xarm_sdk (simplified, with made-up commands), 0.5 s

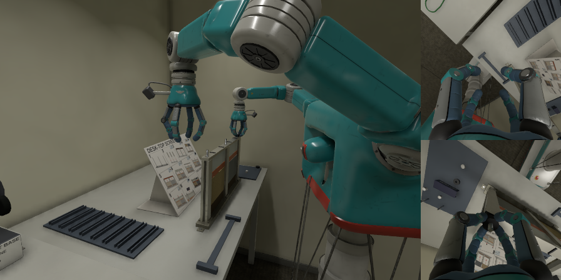R 389 -503 275, 0 -1 -100, 43 90 -1, 21, tips 0 -17 122, 17 0 122, 0 17 122, -17 0 122. L 499 152 372, 0 0 -100, 99 -11 0, 50, tips 0 32 123, 32 0 123, 0 -32 123, -32 0 123. Base. Camera 335 708 477, 16 -97 -19, -98 -17 3
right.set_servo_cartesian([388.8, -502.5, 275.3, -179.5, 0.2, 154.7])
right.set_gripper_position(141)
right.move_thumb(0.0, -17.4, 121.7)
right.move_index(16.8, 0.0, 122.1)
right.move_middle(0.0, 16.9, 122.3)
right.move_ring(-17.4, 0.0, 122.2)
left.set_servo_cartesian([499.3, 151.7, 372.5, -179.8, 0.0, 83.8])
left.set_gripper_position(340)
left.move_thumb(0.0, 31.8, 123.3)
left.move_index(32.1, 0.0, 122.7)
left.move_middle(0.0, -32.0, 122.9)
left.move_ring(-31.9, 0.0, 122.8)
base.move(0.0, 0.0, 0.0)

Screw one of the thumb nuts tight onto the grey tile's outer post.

right.set_servo_cartesian([388.2, -502.5, 275.8, -179.5, 0.2, 154.3])
right.set_gripper_position(194)
right.move_thumb(0.0, -22.1, 121.9)
right.move_index(20.3, 0.0, 122.3)
right.move_middle(0.0, 21.3, 122.9)
right.move_ring(-22.1, 0.0, 122.9)
left.set_servo_cartesian([499.2, 151.8, 372.6, -179.8, 0.0, 83.8])
left.set_gripper_position(337)
left.move_thumb(0.0, 31.4, 123.2)
left.move_index(32.1, 0.0, 122.6)
left.move_middle(0.0, -32.1, 122.8)
left.move_ring(-31.6, 0.0, 122.8)
